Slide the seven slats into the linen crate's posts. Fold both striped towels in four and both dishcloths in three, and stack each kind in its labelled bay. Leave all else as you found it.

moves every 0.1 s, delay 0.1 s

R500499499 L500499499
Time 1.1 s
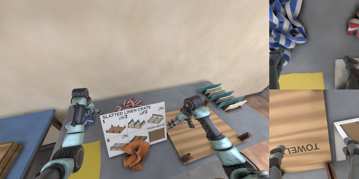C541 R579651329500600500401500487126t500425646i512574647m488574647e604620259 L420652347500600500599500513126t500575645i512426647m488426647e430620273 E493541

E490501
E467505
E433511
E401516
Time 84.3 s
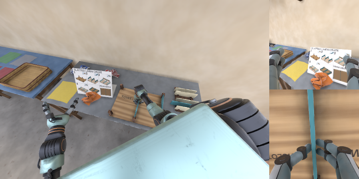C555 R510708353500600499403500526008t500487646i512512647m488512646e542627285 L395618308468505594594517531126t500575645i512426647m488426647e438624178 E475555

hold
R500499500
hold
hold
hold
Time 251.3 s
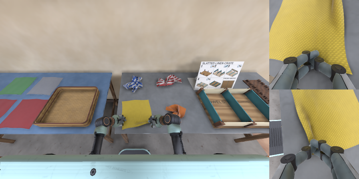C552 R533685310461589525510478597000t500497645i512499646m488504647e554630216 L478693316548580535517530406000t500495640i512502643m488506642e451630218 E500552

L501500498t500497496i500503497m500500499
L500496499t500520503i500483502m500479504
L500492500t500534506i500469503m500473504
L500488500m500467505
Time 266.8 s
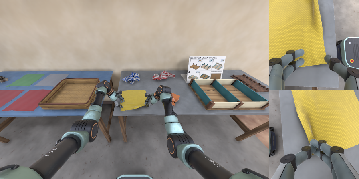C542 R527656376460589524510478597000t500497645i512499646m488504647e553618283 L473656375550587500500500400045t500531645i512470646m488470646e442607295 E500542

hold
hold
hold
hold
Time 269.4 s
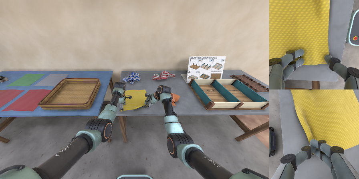C542 R527656376461589524510478597000t500497645i512499646m488504647e553618283 L474664374500600501500501400045t500532645i512470646m488470646e460604295 E500542

L500501501501500500500m500511500
L499501500t500489497i500508498m500508498
L499501500t500478491i500517494m500517494
L499500501t500474488i500521492m500521492
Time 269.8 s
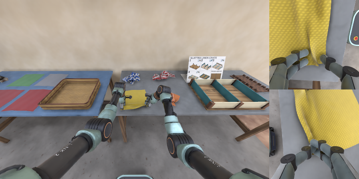C542 R527656376460589524510478597000t500497645i512499646m488504647e553618283 L474664374500600502500502400023t500520645i512481646m488480646e460603295 E500542

L500499502t500482492i500516495m500516495
Lt500494498i500507498m500508498
L500499501t500498501i500503500m500504500
L500499501501500500500t500502503i500500501m500501501
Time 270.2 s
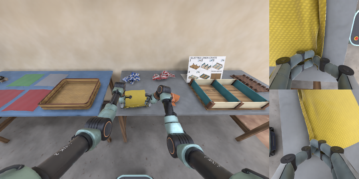C542 R527656376461589524510478597000t500497645i512499646m488504647e553618283 L474665375500600502500502400000t500505639i512492642m488492643e460602296 E500542

Lt500503503i500499502m500499501
Lt500504503i500499501m500499501
Lt500504502i500499501m500498501
Lt500504502i500498501
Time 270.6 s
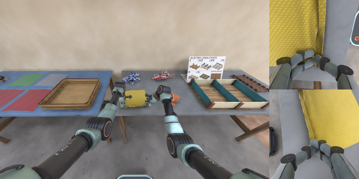C542 R527656376460589524510478597000t500497645i512499646m488504647e553618283 L474664375500600502500502400000t500508642i512491645m488491644e460602296 E500542

Lm500498501
Lt500503501i500498501
Lm500498501
Lt500502501i500498501
L499499498t500502501
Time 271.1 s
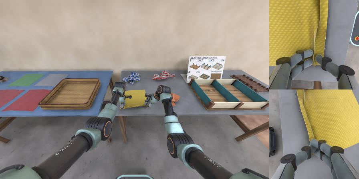C542 R527656376461589524510478597000t500497645i512499646m488504647e553618283 L474664375500600502500502400006t500512644i512489646m488489646e460602296 E500542

hold
L500500499
hold
Lt500495498i500505498m500504499
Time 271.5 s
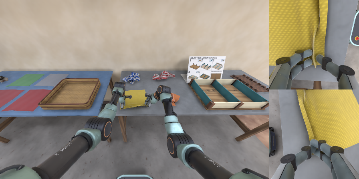C542 R527656376461589524510478597000t500497645i512499646m488504647e553618283 L474664375500600502500502400008t500513644i512488646m488488646e460603296 E500542

Lt500485493i500512495m500512495
Lt500476487i500519491m500519491
Lt500478487i500518491m500518491
hold
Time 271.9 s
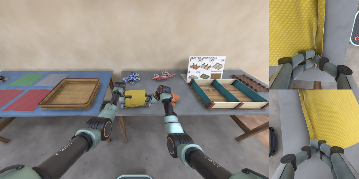C542 R527656376460589524510478597000t500497645i512499646m488503647e553618283 L474665375500600502500502400000t500505641i512494644m488494644e460602296 E500542

Lt500480488i500516492m500517492
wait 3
Li500517492m500517491
hold
hold
L499494499m500518491
L499489499
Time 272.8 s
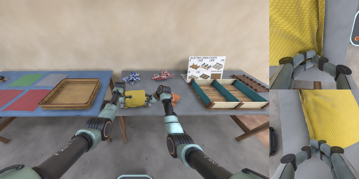C542 R527656376460589524510478597000t500497645i512499646m488503647e553618283 L474664375500600502500502400000t500505642i512495644m488494644e460602296 E500542

L500486499
L500486498t500479487
L500487499
L500488499
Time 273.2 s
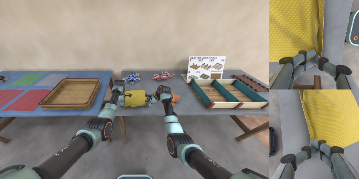C542 R527656376460589524510478597000t500497645i512499646m488503647e553618283 L474659375500600502500502400000t500505642i512495644m488495644e460603295 E500542

L500492499
hold
L500499499
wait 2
L500499499500500498500
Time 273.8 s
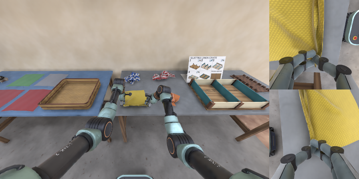C542 R527656376461589524510478597000t500497645i512499646m488503647e553618283 L474656375500600502500502400000t500505642i512495644m488495644e460602295 E500542

L499499500500499495500
L498499501500499491500
L497498502500498488500
L497498502500498487500
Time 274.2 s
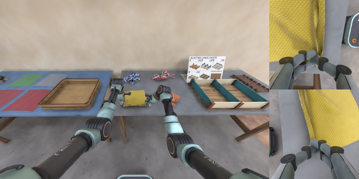C542 R527656376460589524510478597000t500497645i512499646m488503647e553618283 L474656376507600502501502400000t500505642i512495644m488495644e458603296 E500542

L497499502500498487500
L498499501500499486500
L498499501500499487500
L498499502500498487500
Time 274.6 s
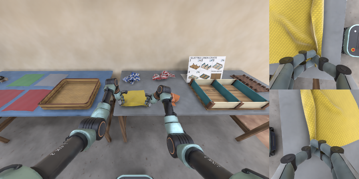C542 R527656376460589524510478597000t500497645i512499646m488503647e553618283 L474656377526597502504501400000t500505642i512496644m488494644e451604296 E500542

L499499502500498487500
L498498501500498490500
L498499500500499493500
hold
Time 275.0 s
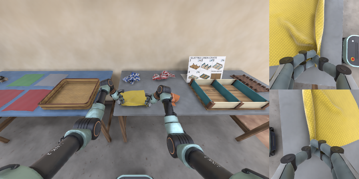C542 R527656376461589524510478597000t500497645i512499646m488503647e553618283 L473655378542591503507500400000t500505642i512496644m488494644e446605296 E500542

hold
hold
hold
R500499497 L500499497 B502499501
R500499495 L501499495 B504498502
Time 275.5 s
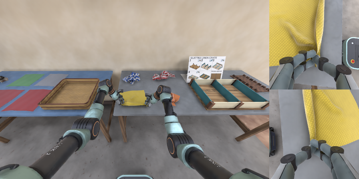C542 R527656376461589524510478597000t500497645i512499646m488503647e553618283 L473655378545589503507500400000t500505642i512496644m488494645e445605296 E500542

R501500493500501500500 L501500494500501499500 B506498502
R501500491 L501499493 B507497503
R500499489 L500499491500501500500 B509496504
R500499488500501500500 L501499489 B510495505
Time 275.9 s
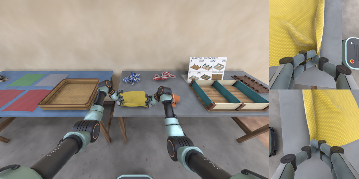C542 R527656373461589525511477597000t500497645i512499646m488503647e553620280 L473655375545589503506500400000t500505642i512496644m488494645e445607294 E500542

R501500487 L501499489500501500500 B511495505
R500500485500501500500 L501500487 B513494506
R500499484500501500500 L501500487500501500500 B514494506
R500500483500501500500 L501500486500502500500 B515494507
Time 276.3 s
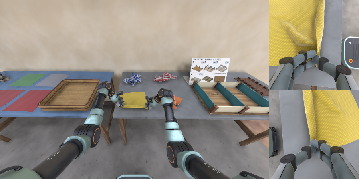C542 R527656367461589526512477597000t500497645i512499646m488503647e552624275 L474655371545589503505500400000t500505642i512496644m488494645e445611290 E500542

R501500483500501500500 L501499485 B515494507
R500500483500502500500 L500499485500501500500 B515494507
R500499482 L500500485500502500500 B515493507
R500499484 L501500486 B514493507
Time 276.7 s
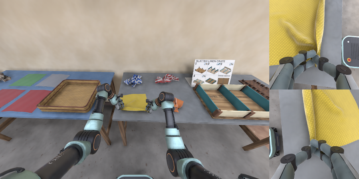C542 R527656360462588527514477596000t500497645i512499646m488503647e551627268 L474655365545589502503500400000t500505642i512496644m488494645e445616285 E500542

R500499484500501500500 L501499486 B514493507
R500500485 L501499487500501500500 B513494506
R500500485499501500500 L500499487 B513495505
R500499487 L500500489500501500500 B512495505
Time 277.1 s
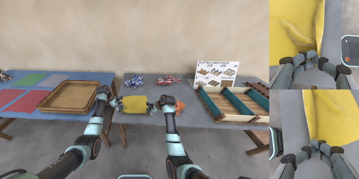C542 R527656354462589527515477596000t500497645i512499646m488503647e549630263 L474655359545589501501501400000t500505642i512496644m488494645e446620281 E500542

R499499488500501500500 L500500490499501500500 B510496505
R499499490 L500499492 B508496504
R500500491500501500500 L500499493500501500500 B507497503
R500499494 L499499494 B505498502
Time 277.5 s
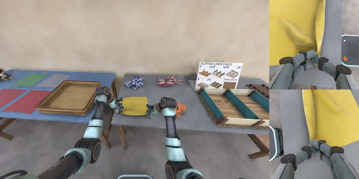C542 R527656350462589527517478596000t500497645i512499646m488503647e548631259 L474655356545589500500500400000t500505642i512496644m488494645e446622279 E500542

R500500496 B503499501
hold
L500499498
hold
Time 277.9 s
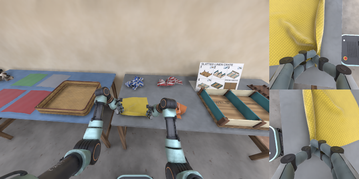C542 R527656348463589527517478596000t500497645i512499646m488503647e548631258 L474655355545589500500500400000t500505642i512496644m488494645e446622278 E500542

hold
hold
R500498501499499500500 L500499500
R501497503499498500500 L500499501499500500500
R501495506498497500500 L500500503498499500500
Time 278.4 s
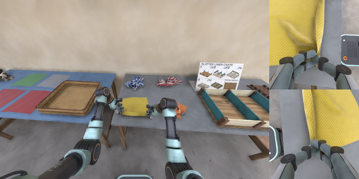C542 R527656349462589526517478596000t500497645i512499646m488503647e548631258 L474655355545589500500500400000t500505642i512496644m488494645e446622278 E500542

R501495509497495501500 L499500504497499500500
R501494512496494501500 L499500504497499500500
R502494514496493501500 L500500505496498500500
R502496514495493501500 L500501505496498500500
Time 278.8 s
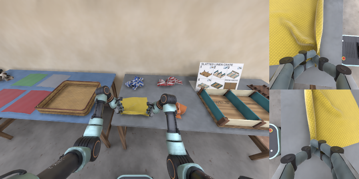C542 R528654352460590520510483598000t500497645i512499646m488503647e551629266 L474656357545589497501496400000t500505642i512496644m488494645e446620281 E500542

R501498515495494501500 L499501506496498500500
R501500516494495501500 L499502506496498500500
R501502517493496500500 L499502506495499500500
R501503517492496500500 L499503505495499500500
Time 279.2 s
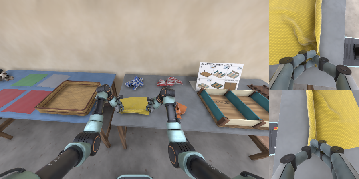C542 R528653359458590509501491600000t500497645i512499646m488503647e554623277 L474656359545589492504490401000t500505642i512496644m488495645e445617285 E500542

R500505518492496500500 L499504505495498501500
R500507517493497499500t500517490i500487493m500484492 L499506506495498501500
R500509515493498499500t500516492i500489494m500485493 L499507506495499501500
R501512513494498499500t500518490i500486493m500483492 L499507505495499501500
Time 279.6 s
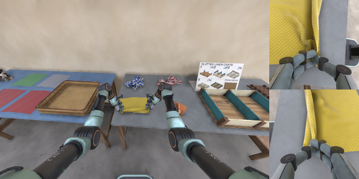C542 R528656365458590497496501600000t500497645i512499646m488503647e555613289 L473658361545589487506483402000t500505642i512496644m488495645e445612290 E500542

R501513511495498498500t500521487i500484491m500481490 L499507504495500501500
R501511507496499498500t500524485i500482490m500479488 L500505503
R500507504t500526483i500481489m500477487 L499504501498500500500
R501504501499500500500t500529480i500479487m500475485
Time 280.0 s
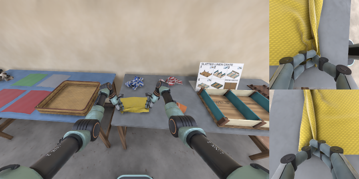C542 R528661371460591487493511599000t500497645i512498646m488503647e555601299 L473662364544588480506475403000t500504642i512496644m488495645e445606296 E500542

Rt500526482i500482488m500477486
Rt500522486i500486491m500480489 L500499499
Rt500521487i500486492m500481490
Rt500516492i500491495m500486493
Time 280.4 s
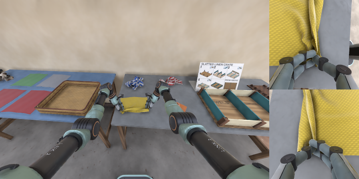C542 R528662371460590486493512599000t500497645i512497646m488503647e556599301 L473662364544587480507474404000t500504642i512496644m488495645e445605296 E500542

R500499498t500514493i500492496m500487494
R500499497 L500499497 B502499501
R500499495i500491495 L500499496 B504497502
R500499493500501500500 L500500495 B505496503
R501500491 L500500494500501500500 B507495505
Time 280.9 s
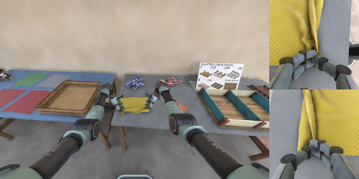C542 R528662371460591486493512599000t500496646i512499646m488503647e556601300 L473662363544587480507474404000t500504642i512496644m488495645e445606296 E500542

R501499489500501500500 L499499491500502500500 B508494506
R500499488500501500500 L499499490 B510493506
R500500487500502500500t500516491i500489494m500486493 L500500490500501500500 B511492507
R500500486t500519489i500487492m500483491 L500500489500502500500i500517491 B512491508
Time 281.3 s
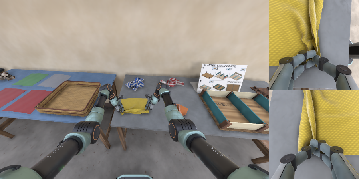C542 R528662367460591487495512599000t500496646i512499646m488503647e556607295 L473662360544587479505474403000t500504642i512496644m488495645e445609293 E500542

R500500485500501500500t500521487i500485491m500481490 L499499489 B512491508
R500499484500502500500t500520488i500486492m500482491 L499499488500502500500 B513491508
R499499484t500516492i500490495m500486493 L498499487500502500500 B513491509
R499500485500502500500t500518489i500488493m500483491 L499499488500502500500 B513490509
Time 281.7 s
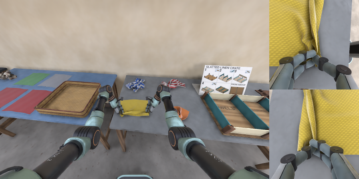C542 R528662361459591488497512599000t500497645i512498646m488503647e555614288 L473662356543587478503474403000t500504642i512496644m488495645e445613289 E500542

R500500485t500521487i500485491m500481490 L499500488 B513491508
R499499484500501500500t500524485i500483490m500479488 L499499488500502500500 B513491508
R499499487499501500500t500526483i500481489m500477487 L499500489 B511492507
R499499488499502500500i500482489 L498499490500502500500 B510492507
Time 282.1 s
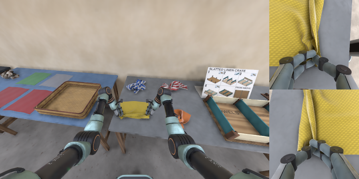C542 R528662355459591489500511599000t500497645i512498646m488503647e554620282 L472662351543588477500475403000t500504642i512496644m488495645e445617285 E500542

R500499488t500520489i500487493m500482491 L499499490 B510493506
R500500490500501500500t500514493i500492496m500487494 L499499493 B508494505
R500500492t500517490i500490494m500485492 L499500494499501500500 B506495504
R499499494t500514492i500492495m500487493 L499499495 B505497503
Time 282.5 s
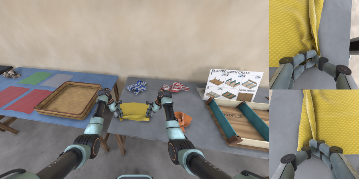C542 R527662350459591490502512599000t500496646i512498646m488503647e554622278 L472662347542588476499475403000t500504642i512496644m488495645e445619282 E500542

R499498495i500491495m500487494 L499499496 B504498502
R500499498
hold
hold
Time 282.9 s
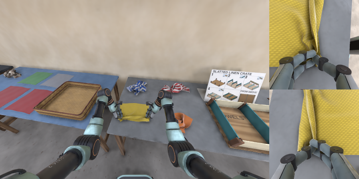C542 R527662348459591490502512599000t500496645i512498646m488503647e553623276 L472663346542587475498474404000t500504642i512496644m488495645e445620281 E500542

hold
hold
R500498499501500500500 L500499499501500500500
R500496499502500500500 L500497499503500500500
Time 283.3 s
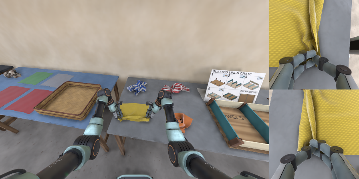C542 R527662349459591490502512599000t500496645i512498646m488503647e553623276 L472662346542587475498474403000t500504642i512496644m488495645e445620282 E500542

R501494498504499501500 L500495498505499499500
R501491499505499501500 L500493498507499499500
R501488500507499501500 L499490498509499499500
R501485500508499501500 L499487499510499499500
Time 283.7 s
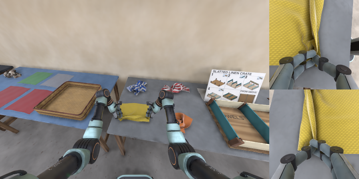C542 R527659349458591495501506600000t500496645i512498646m488503647e554624275 L472660346543589483499482402000t500504642i512496644m488495645e445622279 E500542

R501483500508499501500 L499485499511499499500
R501480501508500501500 L499483499511499498500
R501479501508500501500t500517490i500488493m500484492 L499482499510499498500
R501477501508499501500t500520488i500486492m500482490 L499481500510499499500
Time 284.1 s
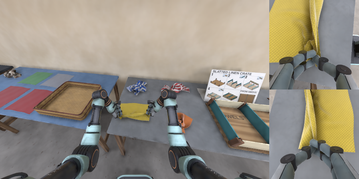C542 R528652350456590505500494600000t500496645i512498646m488503647e554626272 L472654347545589498500498400000t500505642i512496644m488495645e445626273 E500542

R501474502508499500500t500523486i500484490m500480489 L499479502510500500500
R501470503508500500500t500525484i500482489m500478488 L500475505511500500500
R500470505508500500500t500527482i500481488m500476486 L500474507510500500500
R500471507508500500500t500528480i500480487m500475485 L499474509509500501500
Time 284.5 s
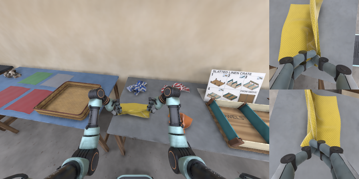C542 R528641351456588516500482598000t500497645i512497645m488503647e553626271 L472645349545588512501513401000t500505642i512496644m488495645e445627270 E500542

R500475510506500499500 L499476513507500501500
R500477513504500499500i500481488 L500477516505500502500
R500481514503500499500t500521485i500483489m500484490 L500481517503500502500
R500486514m500485491 L501485516502500501500
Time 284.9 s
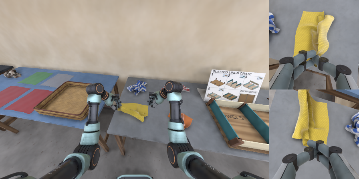C542 R528631356457587523499475597000t500504641i512493643m488494643e553624276 L471635355543588520501522402000t500505642i512496644m488495645e446625274 E500542

R499490511502500500500 L501489513502499501500
R499493507t500490504i500510504m500510504 L500492509
R500496503
hold
